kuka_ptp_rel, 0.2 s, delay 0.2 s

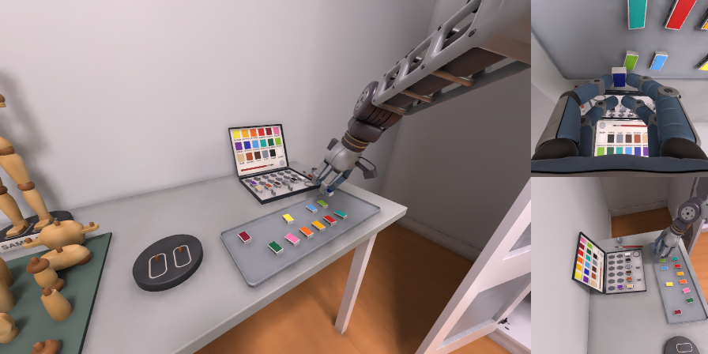R joints -14 11 100 19 51 -139, 816 200 64, 25 33 -91, -80 60 -1, 15, tips 18 -15 146, 18 16 147, -18 10 145, -18 -10 145. Torso joints 26. Base. Head 18 24. Camera 300 219 303, 87 29 -40, 31 -95 0

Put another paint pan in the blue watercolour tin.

PTP_REL {A1 -3.94, A2 4.07, A3 -5.52, A4 -1.79, A5 0.45, A6 5.80}
GRIP(0.6)
SET_index({index_x 0.0, index_y -1.9, index_z -1.2})
SET_middle({middle_x 0.0, middle_y -2.5, middle_z -0.2})
SET_ring({ring_x 0.0, ring_y 2.7, ring_z -1.0})
